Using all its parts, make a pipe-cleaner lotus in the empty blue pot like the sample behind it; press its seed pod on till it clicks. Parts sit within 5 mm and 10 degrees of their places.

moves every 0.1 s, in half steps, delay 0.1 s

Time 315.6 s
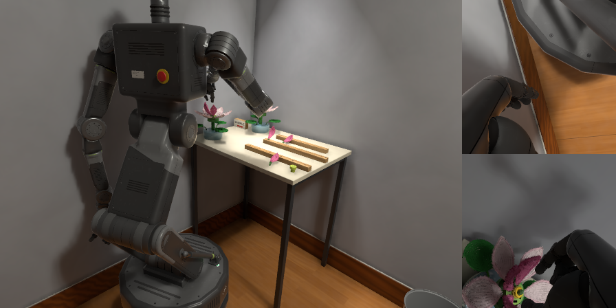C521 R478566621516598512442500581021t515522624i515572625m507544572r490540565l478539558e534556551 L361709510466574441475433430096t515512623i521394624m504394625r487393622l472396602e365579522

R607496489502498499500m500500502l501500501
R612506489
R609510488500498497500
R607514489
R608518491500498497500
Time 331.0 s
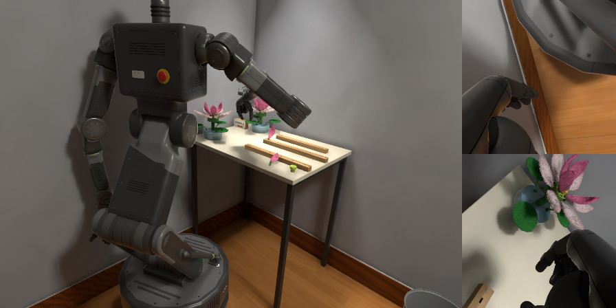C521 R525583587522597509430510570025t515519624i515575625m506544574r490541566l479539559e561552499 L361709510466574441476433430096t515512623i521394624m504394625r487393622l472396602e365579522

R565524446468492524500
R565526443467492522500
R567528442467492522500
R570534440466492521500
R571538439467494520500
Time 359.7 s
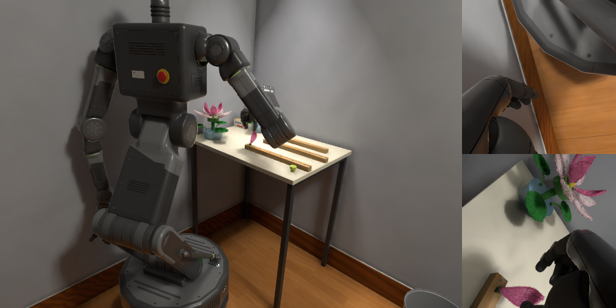C521 R529592584520596522430498571025t515519624i515576626m506543574r490541566l479539560e544567483 L361709510466574441476433430096t515512623i521394624m504394625r487393622l472396602e365579522

R528488534480502517500
R520506527487502510500
R509514516492502506500
R503508508
R500502503500500500500
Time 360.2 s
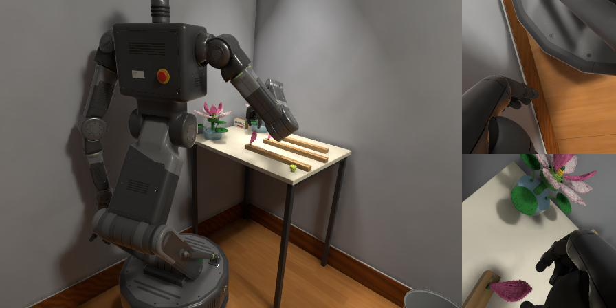C521 R534591590509599508431500572025t515519624i515576626m506543574r490541566l479539560e550565497 L361709510466574441476433430096t515512623i521394624m504394625r487393622l472396602e365579522

hold
R501500502
R501502504
R502512509496500498500
R501524514490500497500
R502538519488500494500
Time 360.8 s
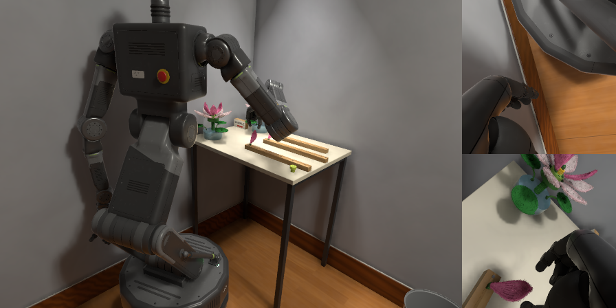C521 R534592590509599508431501572025t515519624i515576626m506543574r490541566l479539560e549565498 L361709510466574441476433430096t515512623i521394624m504394625r487393622l472396602e365579522

R502544519489500496500
R502542513492500496500
R504532505
R501520502
hold
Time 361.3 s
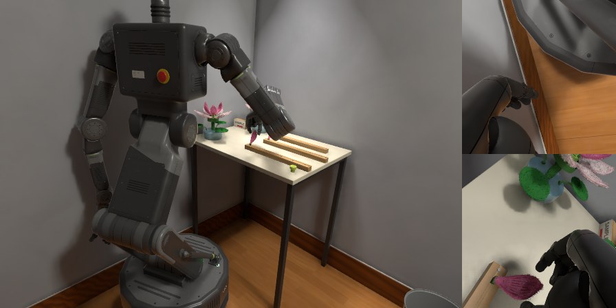C521 R535602593513599500431509572025t515519624i515576626m506543574r490541566l479539560e548566503 L361709510466574441476433430096t515512623i521394624m504394625r487393622l472396602e365579522

hold
hold
Rt500505500i500494499
hold
Ri500494500
Rt500503500i500496500
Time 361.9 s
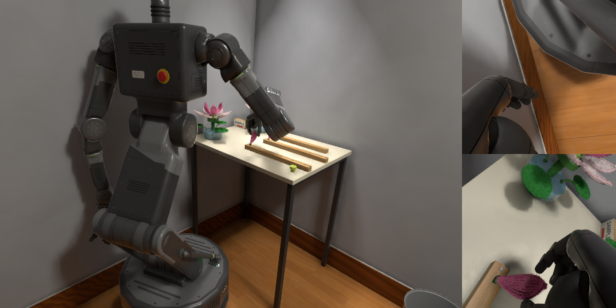C521 R535603593513599500431509572020t515522624i515572625m506543574r490541566l479539560e548567503 L361709510466574441476433430096t515512623i521394624m504394625r487393622l472396602e365579522

Rt500503500i500496500
Ri500495500
Rt500504500
Rt500504499i500496499
Rt500509498i501491497m500500497r500500497l500500498
Rt501514497i502487496l501500497
